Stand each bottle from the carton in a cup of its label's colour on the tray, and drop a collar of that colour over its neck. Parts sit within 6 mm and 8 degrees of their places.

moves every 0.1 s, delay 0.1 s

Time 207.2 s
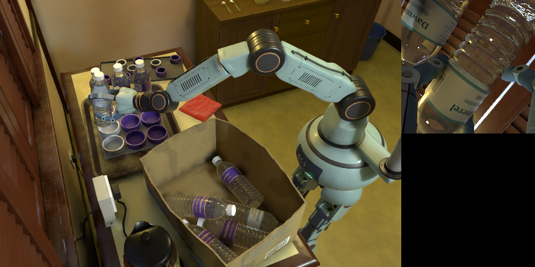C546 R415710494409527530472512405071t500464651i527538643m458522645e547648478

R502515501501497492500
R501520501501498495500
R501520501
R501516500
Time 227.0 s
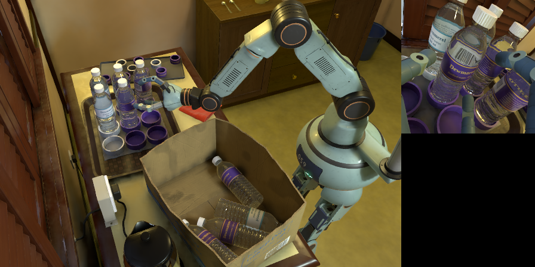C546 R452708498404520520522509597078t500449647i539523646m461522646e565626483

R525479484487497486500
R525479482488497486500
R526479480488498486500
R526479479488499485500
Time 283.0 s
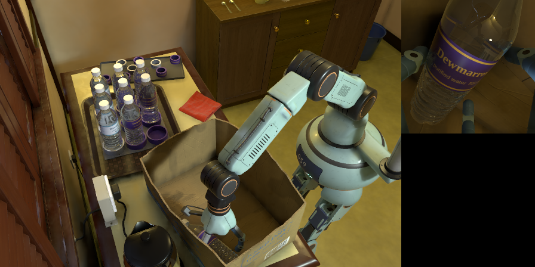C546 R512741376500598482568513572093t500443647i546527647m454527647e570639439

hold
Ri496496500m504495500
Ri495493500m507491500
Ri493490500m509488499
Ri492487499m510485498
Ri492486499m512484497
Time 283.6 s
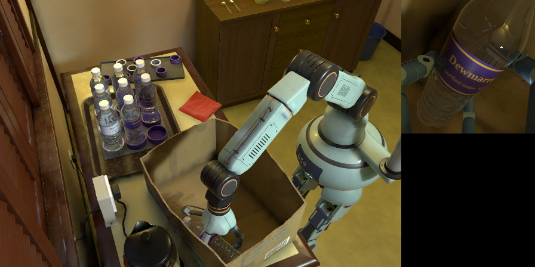C546 R512741376500598482568513572078t500454648i540524647m459525647e570639439

Ri492486498m513483496
hold
hold
R500489501500500501500
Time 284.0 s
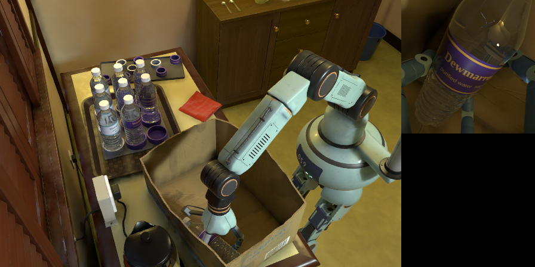C546 R513741376500598482568513572076t500451648i539520647m460522647e570639439

R500477502500500502500
R499466505500500503500
R499460511500499505500
R495458519500497507500
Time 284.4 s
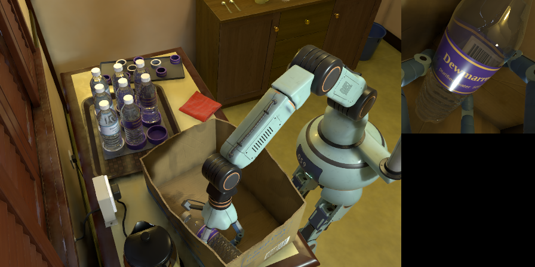C546 R512733377498598482568515572074t500449648i538519647m463520646e573634441

R492459525500497509500
R488462530500497509500
R486464533501496510500
R485467535501496511500
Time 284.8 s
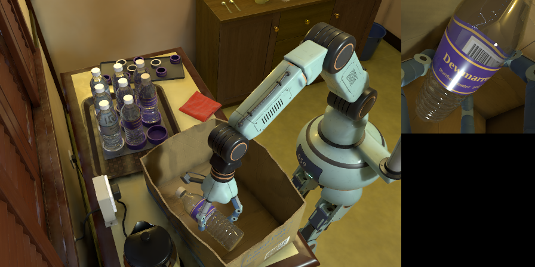C546 R508716387487597482562523575074t500449648i538519647m463520646e580624450

R487472532501496510500
R492482520501498506500
hold
hold
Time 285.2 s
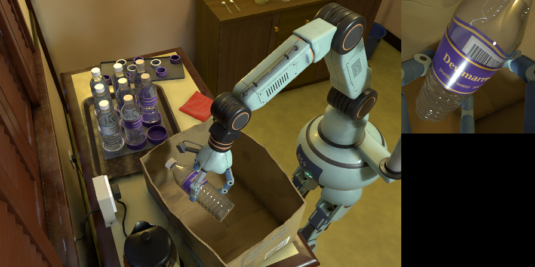C546 R502704400475595482555530578074t500449648i538519647m463520646e586617459

R500499499
R500497503500499501500
R495490514500498504500
R488481526501497508500
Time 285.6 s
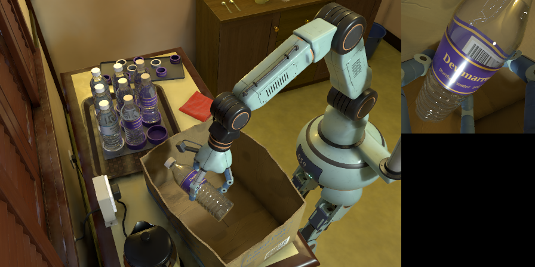C546 R502704400475595482554529579074t500449648i538519647m463520646e586617459

R484474536501496511500
R483472541502496512500
R482472543502496513500
R482473542503496513500
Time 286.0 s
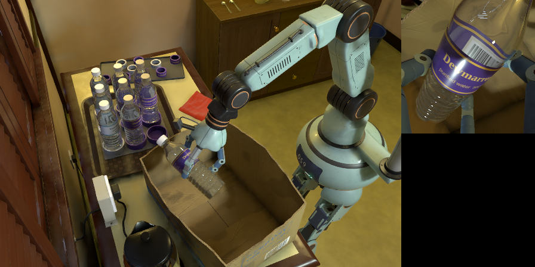C546 R495695414462591482545535582074t500449648i538519647m463520646e592612467

R482473542504496514500
R483473543504496515500
R483475543504496515500
R483477543504496515500
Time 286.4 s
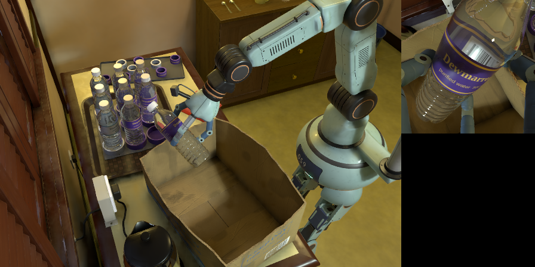C546 R487684430447583483533539586074t500449648i538519647m463520646e600608474

R482480544506497517500
R482484545507498518500
R483493542508498517500
R484502539508499516500
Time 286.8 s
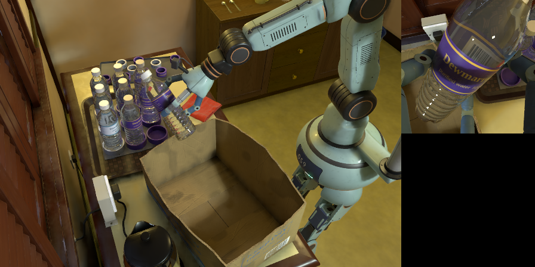C546 R477674452427567486517538591074t500450648i538519647m463520646e605606479

R489507527506500511500
R494508515504499507500
R497507508503499505500
R497507510503500505500
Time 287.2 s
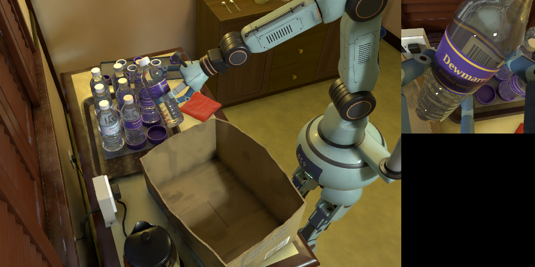C546 R472676464417555490510532594073t500450648i538519647m463520646e604607480

R497507511503501505500
R496507511504501504500
R495512513505501506500
R493523519508502510500
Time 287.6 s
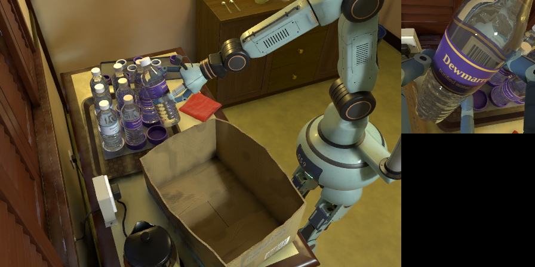C546 R470679469413549493507527596073t500449648i538519647m463520646e602607480

R492533523511502513500
R492537524513503513500
R493538522512504512500
R494536519511504511500
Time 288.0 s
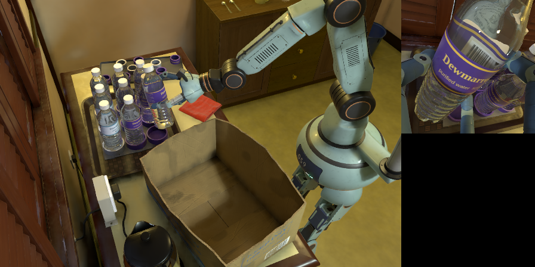C546 R466692478406534502507513599073t500449648i537519647m463519646e590611480

R494533515509504509500
R494529513507504507500
R496520509505503505500
R499508504
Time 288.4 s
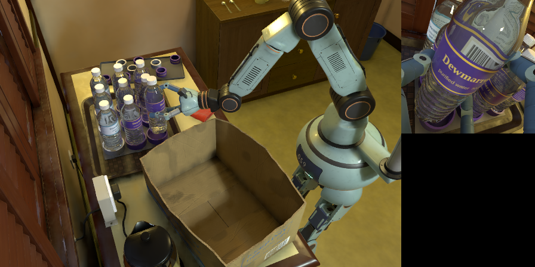C546 R463707485403520511512500599073t500449648i537519647m463519646e572621480

hold
hold
hold
R496508505500499500500
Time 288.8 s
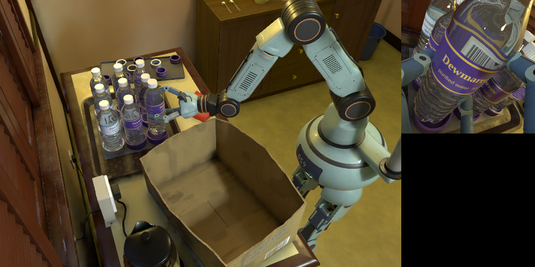C546 R463709487402518513513498599073t500449648i537519647m463519646e570623480

R494517510501499500500
R495522509
R499521504
R501518501
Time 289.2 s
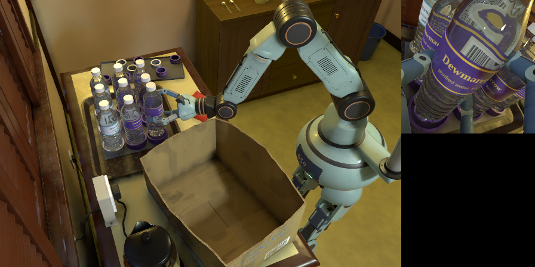C546 R461716489402518512512497599073t500449648i537519647m463519646e564628481

R501515500
R500508499
hold
hold
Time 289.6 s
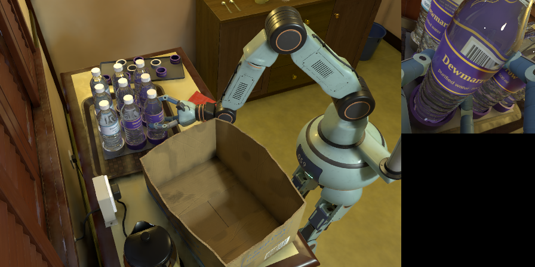C546 R461723490402518512512497599073t500449648i537519647m463519646e559632481

R501499500
Rt500511499i502503500m498503500
Rt500504500i501501500m500501500
R500499500t500499500m499500500
Rt500495500i503498500m498499500
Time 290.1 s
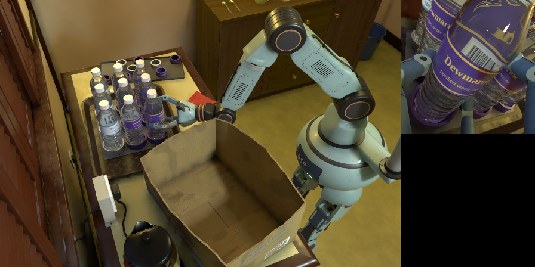C546 R461723489402518512512497599075t500450648i537523647m462522646e559632481

Rt500494500i505499500m496500500
Rt500486499i518509499m484508500
Rt500488499i518510499m484510500
Rt500495499i511508500m490508500
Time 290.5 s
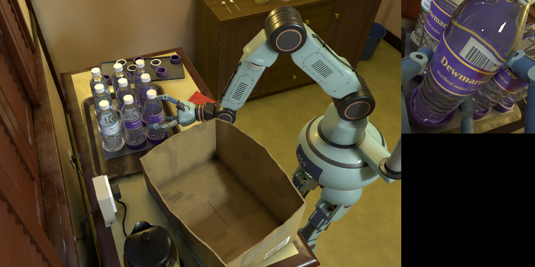C546 R461722490402517512512498599087t500442648i542523647m457523647e560632481

Rt500504500i502503500m498503500
Rt500505500
hold
Rt500501499
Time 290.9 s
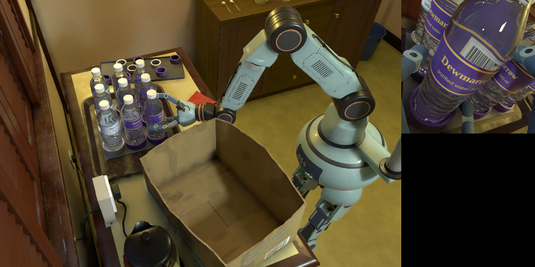C546 R461723490402518512512498599105t500440647i553530647m447530647e559632481

hold
R500499500
hold
R500498500
hold
R500498500
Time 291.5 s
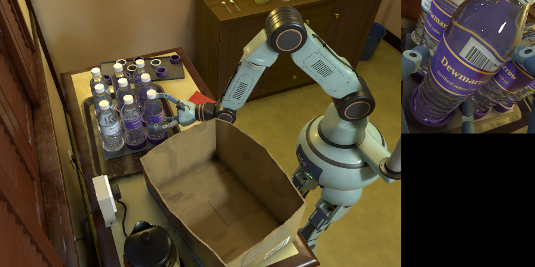C546 R461722489402518512512498599104t500440646i553530647m447530647e560632481

hold
R500498499
hold
R500499500
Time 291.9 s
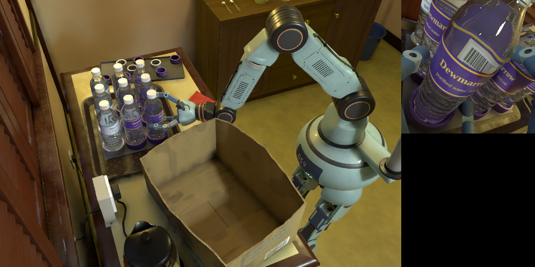C546 R461721489402518512512498599104t500440646i553530647m447530647e560631481

hold
hold
hold
R512488498498500499500
R525475496495501498500
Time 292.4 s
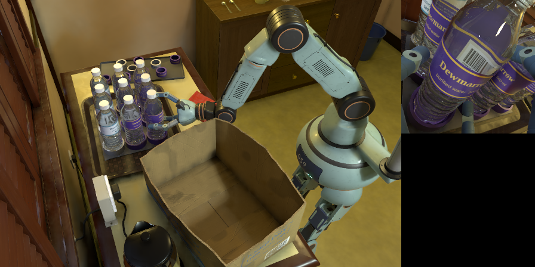C546 R462721489402518512512498599104t500440646i552530647m447530647e560631481

R529463495491502495500
R524460496490503493500
R514473498493502495500
R504491500
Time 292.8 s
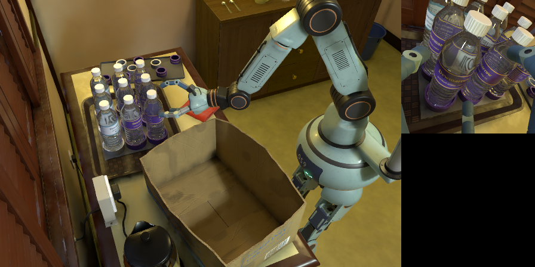C546 R473705488404526512515509598104t500440646i552530647m447530647e578617480

hold
hold
hold
hold
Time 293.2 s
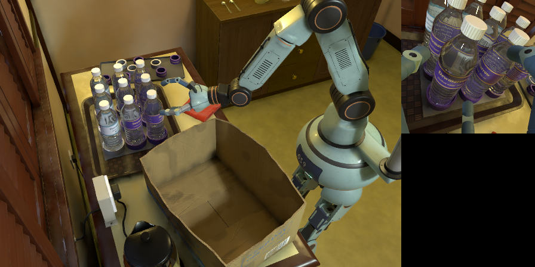C546 R473705488405527512515510598104t500440646i552530647m447530647e582615481

R503481504494502495500t500511500i490494500m510495500
R505463509489504491500
R506458514487505490500t500510500i490494500m510495500
R502461518486506489500t500505500i490494500m510494500
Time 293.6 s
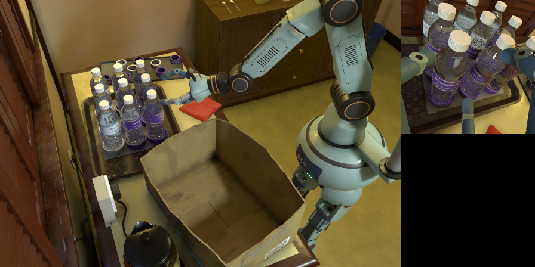C546 R474697490407534513519516597089t500448646i546526647m454527647e591611482

R497463521486506489500t500503500i496498500m504497500
R495464525486506489500t500503500i496498500m504497500
R496466527487505489500t500504500i497498500m503498500
R497469527488505490500t500505500
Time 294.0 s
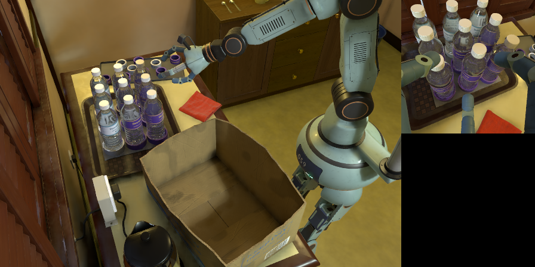C546 R473679501416554511533533588074t500454646i539522647m461522647e603607484

R499482517492503494500t500502500i497498499m503498499
R500495506t500509499i488493497m512493497
Rt500503500i496498499m504498499
Rt500501500i502501500m498501500
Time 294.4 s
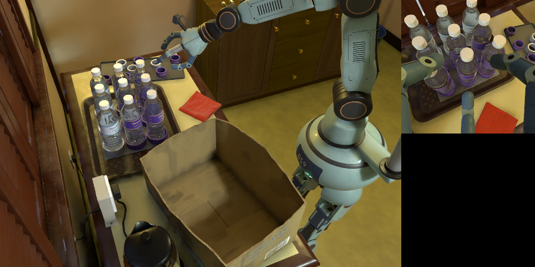C546 R473673507421561509539539583058t500460646i531518645m468518646e604607485

hold
Ri505503501
B500499500
B500496500
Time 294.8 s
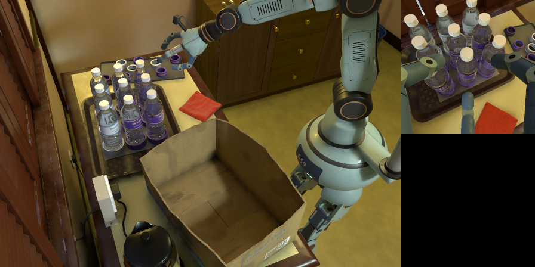C546 R473673507421561509539539584065t500459646i536520646m465520646e604607485

B499491500
B499486500
B499482500
B499478500
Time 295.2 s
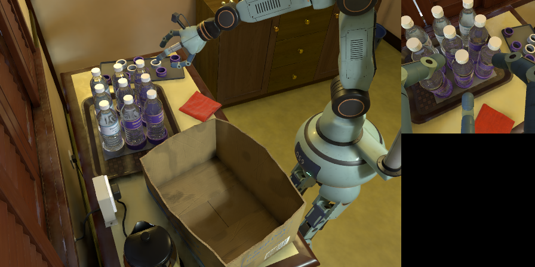C546 R471673511421560509539539584066t500459646i536521646m464520646e603607488

B499475500
B499471500
B499468500
B499467500
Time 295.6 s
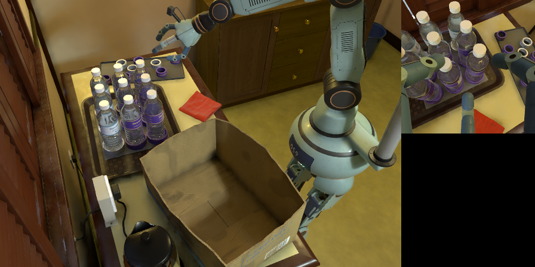C546 R468673520421560509539539584066t500459646i536521646m464520646e599607499

B498465500
B498464500
B498463500
B498462500
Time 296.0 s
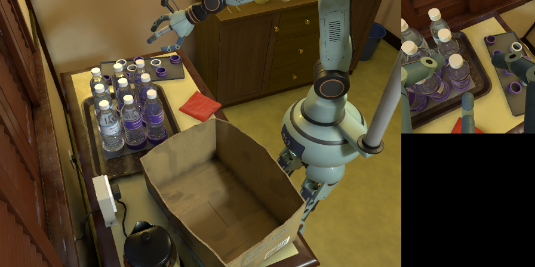C546 R461673536421560509539539584066t500459646i536521646m464520646e593607513

B499463500
B499465500
B499466500
B498468500
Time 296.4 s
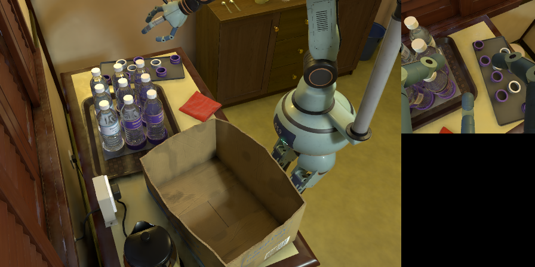C546 R455673551421560509539539584066t500459646i536521646m464520646e587607528

B498471501
B499475501
B499478500
B499482499
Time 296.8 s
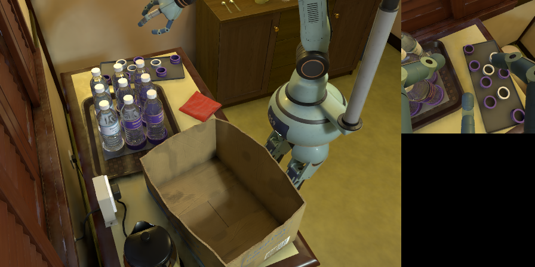C546 R451673563421561508539539584066t500459646i536521646m464520646e583607540

B499486500
B500490500
hold
hold
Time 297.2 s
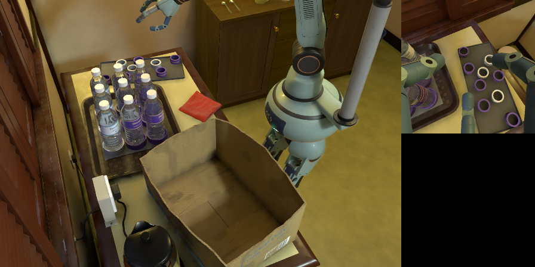C546 R449673568421560509539539584066t500459646i536521646m464520646e580607546

hold
hold
hold
hold
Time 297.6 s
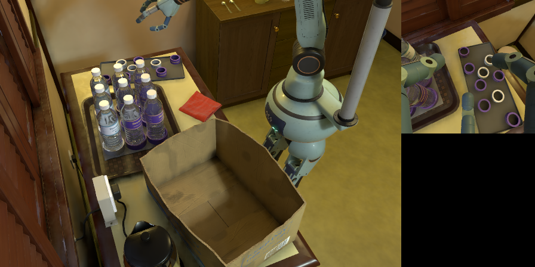C546 R449673567421560509539539584066t500459646i536521646m464520646e580607546

hold
hold
R491509506504497497500
R481519512508494494500
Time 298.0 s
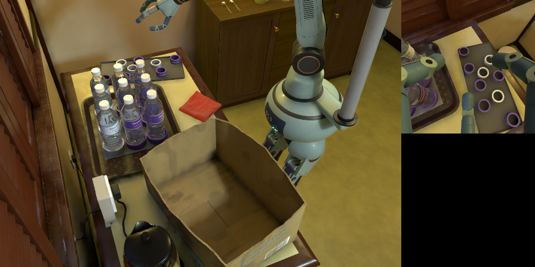C546 R449673567421560509539539584066t500459646i536521646m464520646e580607546

R474525515509492493500
R473527517510491493500
R473529519511490492500
R473529519511490492500
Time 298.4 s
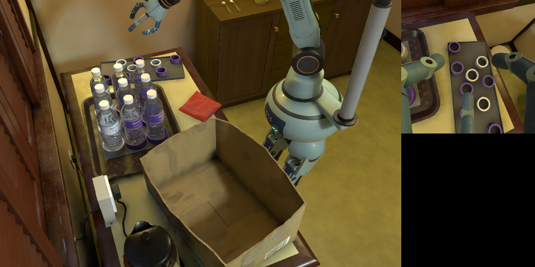C546 R439683574426567509532523592066t500459646i536521646m464520646e566611550

R473529519511490493500
R473530520511489493500
R474530520511489493500
R475531520511489493500
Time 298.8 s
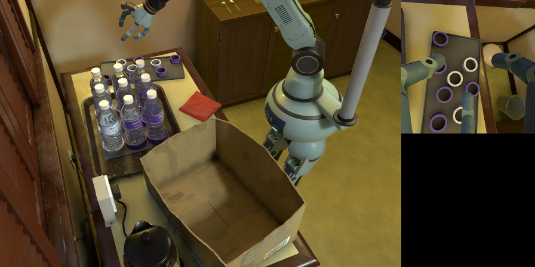C546 R426699583435575509516502599066t500459646i536521646m464520646e549621556

R476532519511489494500
R477532519511489494500
R478533519511489494500
R479533517510489494500
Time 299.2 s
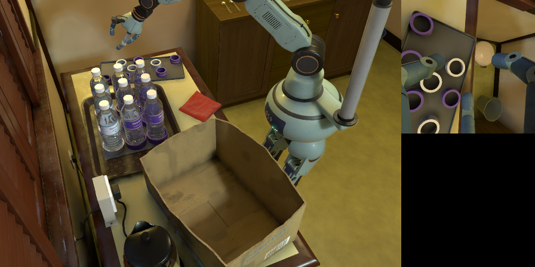C546 R417711591440579511500486599066t500459646i536521646m464520646e535635561

R483532514509490494500
R488527510508492495500
R494517506505495497500
hold
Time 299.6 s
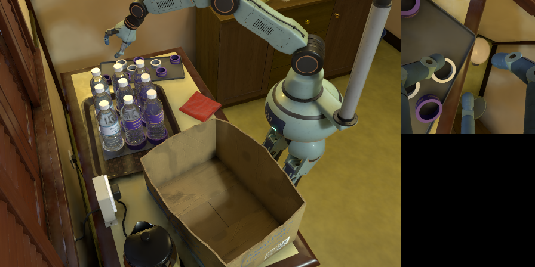C546 R409726597446583514483472595066t500459646i536521646m464520646e525649565

hold
hold
R500510498
R500521496
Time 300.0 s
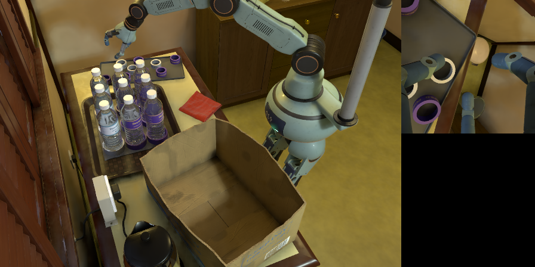C546 R409727597446583515482472594066t500459646i536521646m464520646e524651565

R500524497
R501522499
R501518500
R500515500
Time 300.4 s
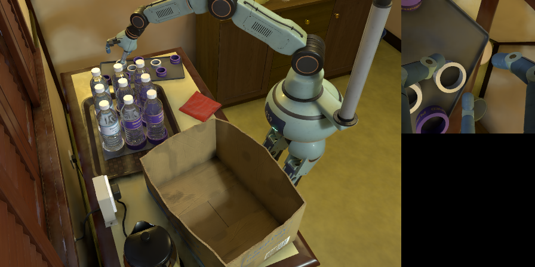C546 R409737596446583515482472594066t500459646i536521646m464520646e522654565

R500510499
hold
hold
hold
Rt500505500i495497500m505498500
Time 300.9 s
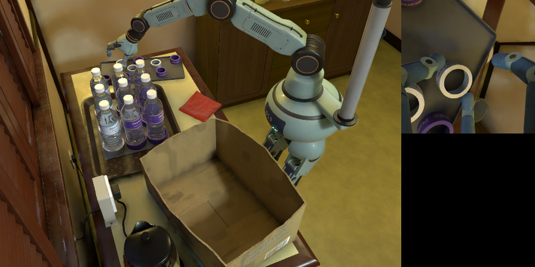C546 R409740596446583515482472594066t500459646i536521646m464520646e521655565

Rt500501500i498499500m501500500
Rt500502500i496498500m503499500
Rt500504500i496498500m503498500
hold
Rt500504500i496498500m503498500
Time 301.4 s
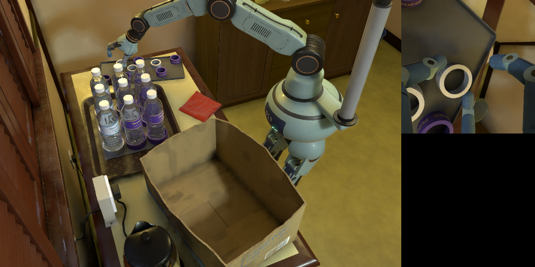C546 R409740596446583515482472594059t500462646i532519647m467519646e521655565

Rt500504500i496498500m503498500
Rt500504500i496498500m503498500
Rt500501500i499499500m501500500
Rt500501499i498499499m502498499
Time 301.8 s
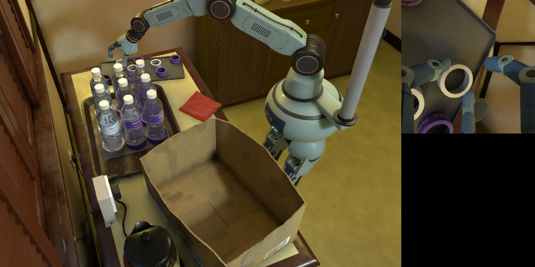C546 R409740596446583515482472594050t500467647i527516647m470518646e521655565

Rt500502499i497498499m504497499
hold
Rt500503500m503497500
hold
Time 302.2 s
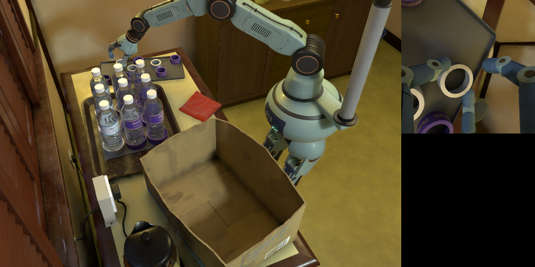C546 R409740596446583514482472594047t500467646i525514646m471517646e521655565

hold
R500484500500499500500
R499468497500498499500
R498458490499497498500
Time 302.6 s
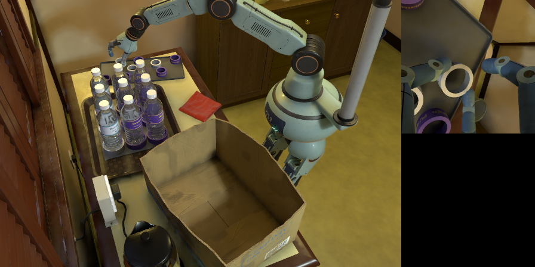C546 R409738596446583514482472594046t500468647i524514646m471517647e522654565

R496456481499497498500
R494456472499496498500
R493460465499494497500
R494463461499493497500
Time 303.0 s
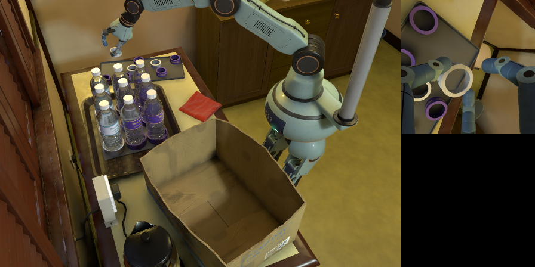C546 R407717586448585510475474593046t500468647i524514646m471517647e524649562

R494465459499493498500
R496467457500494499500
R498469456500494500500
R499469455499493500500
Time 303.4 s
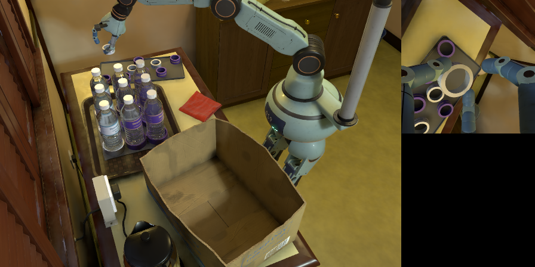C546 R405701568450586505466475590046t500468647i524514646m472517647e524648555

R501470454499493501500
R503472454500493501500
R504474455500493501500
R506475454500492502500
